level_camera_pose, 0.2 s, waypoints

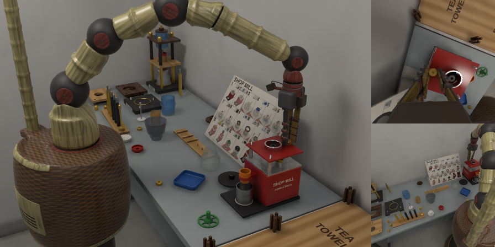R 335 691 1325, 0 100 -1, -65 -1 -76, 23. Camera 907, -1 43 90, 100 2 0
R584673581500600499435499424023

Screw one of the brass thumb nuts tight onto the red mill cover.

R584673581499600500413499450013
